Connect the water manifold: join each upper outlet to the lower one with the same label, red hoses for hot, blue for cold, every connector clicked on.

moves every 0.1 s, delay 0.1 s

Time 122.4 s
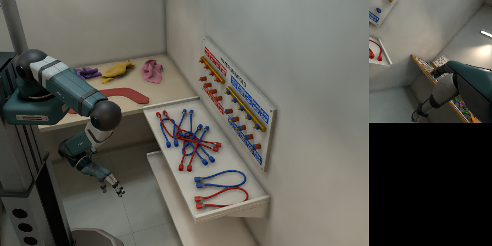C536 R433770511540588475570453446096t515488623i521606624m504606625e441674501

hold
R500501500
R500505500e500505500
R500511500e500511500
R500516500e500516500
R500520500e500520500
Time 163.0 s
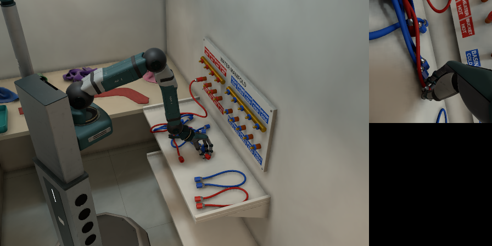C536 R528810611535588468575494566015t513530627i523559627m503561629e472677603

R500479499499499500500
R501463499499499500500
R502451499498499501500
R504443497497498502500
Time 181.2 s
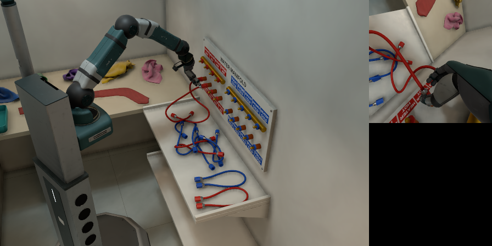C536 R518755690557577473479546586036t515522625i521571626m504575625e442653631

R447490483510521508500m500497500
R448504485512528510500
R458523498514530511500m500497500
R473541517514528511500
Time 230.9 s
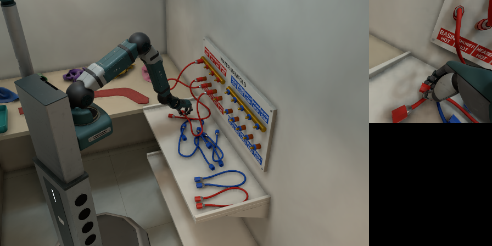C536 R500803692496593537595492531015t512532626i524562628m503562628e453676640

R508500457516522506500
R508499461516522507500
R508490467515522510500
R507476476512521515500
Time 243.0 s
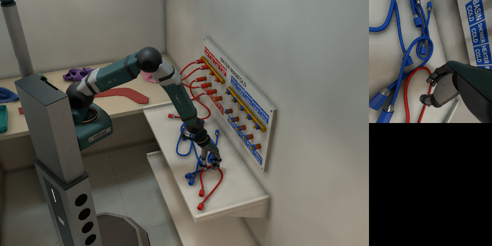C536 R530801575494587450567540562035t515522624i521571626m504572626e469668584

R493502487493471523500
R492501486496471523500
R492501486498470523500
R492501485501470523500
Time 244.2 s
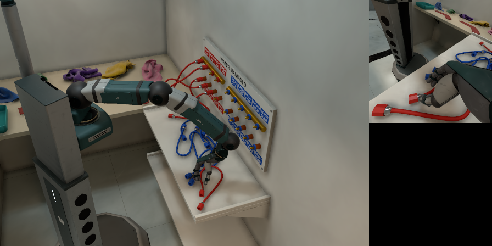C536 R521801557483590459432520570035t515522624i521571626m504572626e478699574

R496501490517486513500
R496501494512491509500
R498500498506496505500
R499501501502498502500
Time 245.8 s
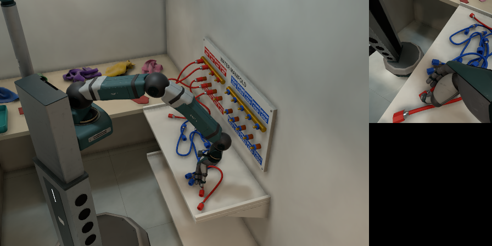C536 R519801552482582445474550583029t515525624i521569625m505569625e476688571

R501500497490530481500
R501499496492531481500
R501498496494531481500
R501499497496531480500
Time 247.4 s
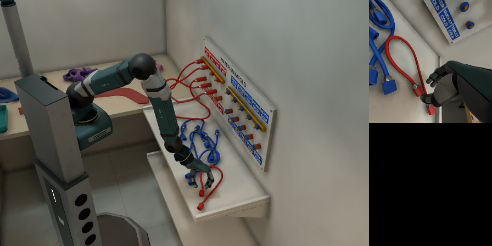C536 R520800549503597475600497501029t515525624i521569625m504569625e464665566

hold
R500506501495494499500t500499500i500501500
R500513503490489498500
R500518504489488498500
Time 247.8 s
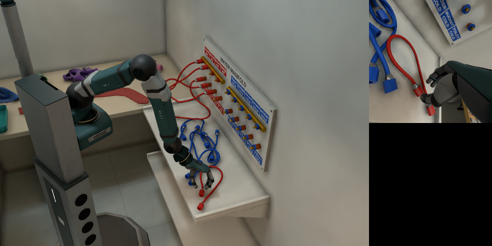C536 R520802549505596471600496506030t515525624i521569625m504569625e465666566

R501518503492491498500
R501517501495495499500
R501515501
R501510500
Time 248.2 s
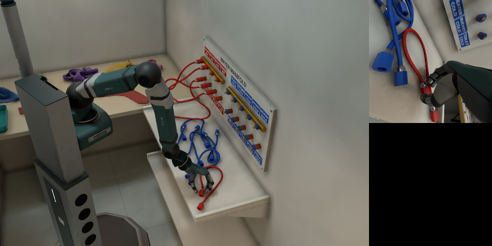C536 R521809549511592462598496517030t515524624i521570625m504569625e469673566

hold
R499500500
hold
Rt500506500i500492500m500493500
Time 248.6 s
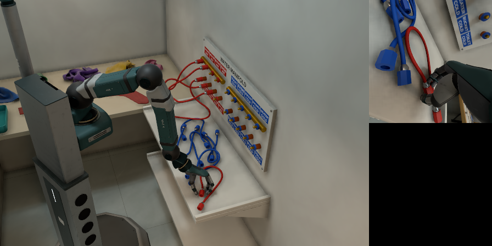C536 R521811549511592462598496517030t515524624i521570625m504569625e470676566

Rt500512500i500489500m500488500
Ri500489500
Rt500511500i500489500
Rt501518498i500489499m501492499
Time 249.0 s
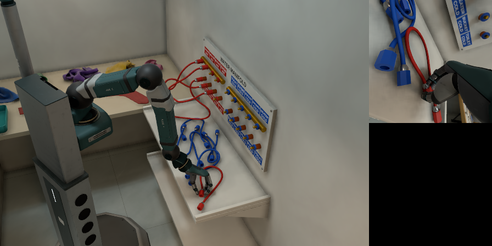C536 R521810549511592462598495517018t515529625i521563626m504561626e470676566

Rt502525495i500487498m501489498
Rt503530492i499485496m501486496
Rt503534488m501483493
Rt502532489m501483492
Rt502529490
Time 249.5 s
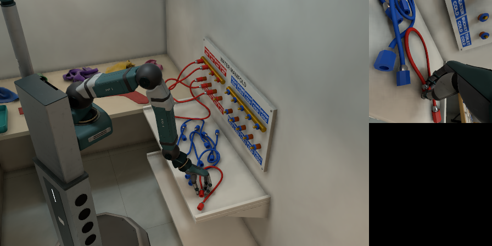C536 R521810549511592462598495517016t514530627i522562628m505560628e470675566

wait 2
R500492502
R500480505499498501500
R500466515497493503500
R499460528495487506500
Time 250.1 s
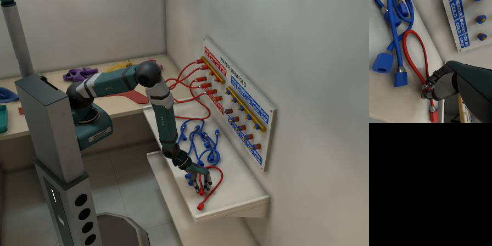C536 R521806550511592462598496519016t514530627i522562628m505560628e468672567

R499464540493481509500
R499472547491477510500
R499478549491475510500
R499481550491475510500
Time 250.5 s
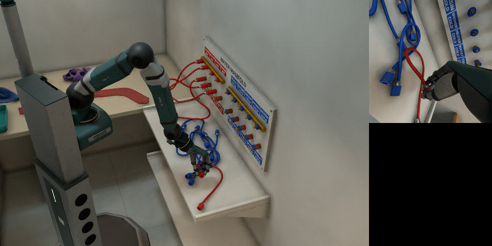C536 R520790567512588455588512546016t514530627i522562628m505560628e460655580

R499482551491475510500
R500482551491474509500
R499482551491474509500
R498482550492475508500
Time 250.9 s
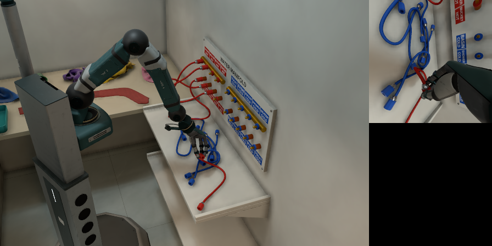C536 R520784585518584449566528569016t514530627i522562628m505560628e456650589

R498482550492474508500
R498482550492474507500
R498482550492474507500
R498482549492474507500
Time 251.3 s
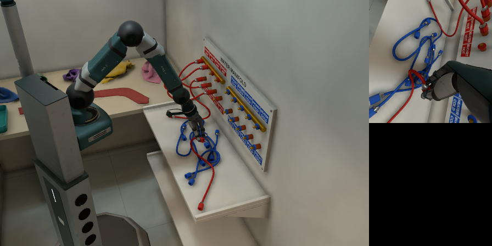C536 R520776605528580447533544584016t514530627i522562628m505560628e451646598

R498482549492474507500
R498482550492474506500
R498482550492474506500
R498481549492474506500
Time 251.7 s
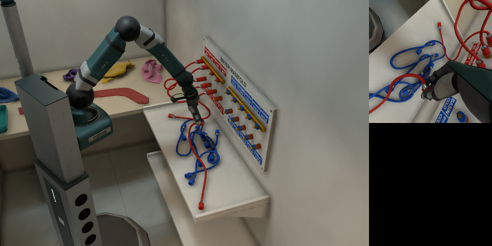C536 R519767627542577452491556582016t514530627i522562628m505560628e447645609

R501481550492473506500
R505482550493475506500
R514487541495482505500
R521493528497491503500
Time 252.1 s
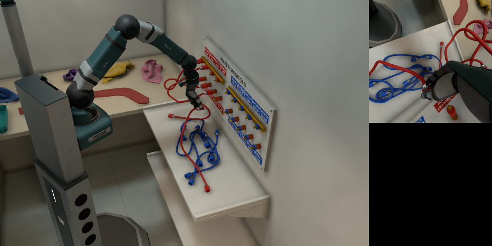C536 R520760646551576460460562568016t514530627i522562628m505560628e446648616

R522497516
R517499508
R509500503
hold
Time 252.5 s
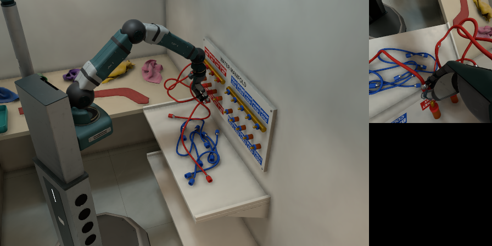C536 R529758655552577462453562563016t514530627i522562628m505560628e451655620

R501500500
hold
hold
R504499502500501501500
R509498504499503502500
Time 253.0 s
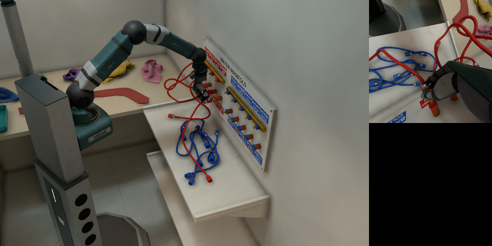C536 R530758655552577463453562563016t514530627i522562628m505560628e452655621

R511499504
R510500503
R509500503500499500500
R509500503499498501500
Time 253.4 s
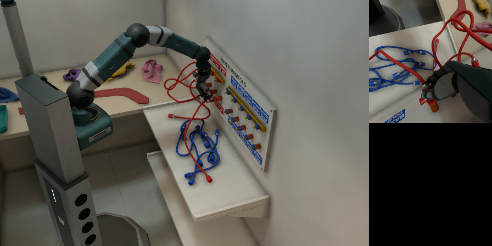C536 R533758656550577461454562564016t514530627i522562628m505560628e455659622

R511499503498497502500
R513499503498495503500
R513499502498495503500
R513498502499496501500
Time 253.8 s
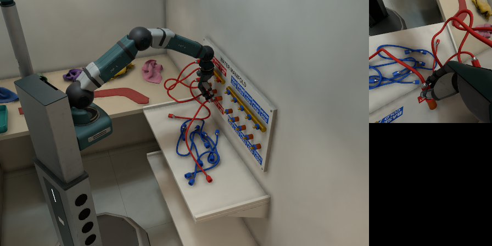C536 R536758657548578461449562560015t518532627i523564628m505560628e457664623

R512499502500498500500t492507496
R510499501t487509493
Rt480508491
Rt478515489
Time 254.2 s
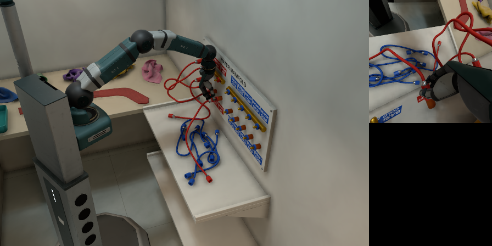C536 R537758658548579461445561557016t521532625i523566629m505559628e459667624

Rt479522488
Rt485526489
hold
hold
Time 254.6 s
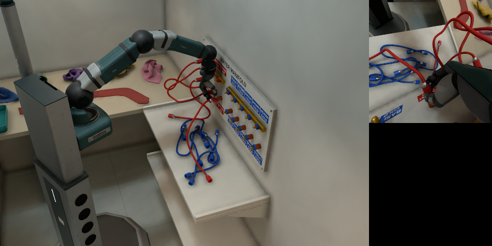C536 R537758657548579461446562557017t508531622i523564628m505561628e459667624

Rt510519495
Rt514518495
Rt513518495
Rt511518494
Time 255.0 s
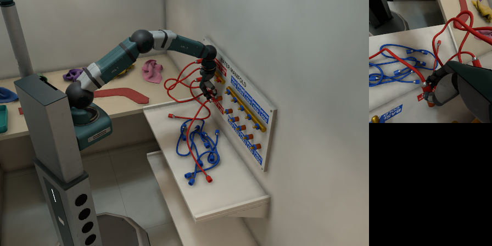C536 R538758658548579461446562557017t513531623i524565629m505562628e459667624

Rt511518494m500483492
R502500500502503497500t509517494
R497500498503505496500
R494500497503505496500
